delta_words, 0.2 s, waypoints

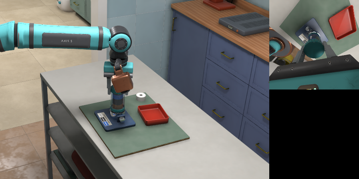R -30 883 1544, 0 100 0, 100 0 -1, 58. Camera 1024, 2 49 87, 100 -4 0

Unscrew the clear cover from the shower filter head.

R up 1 ccw 23 close 5
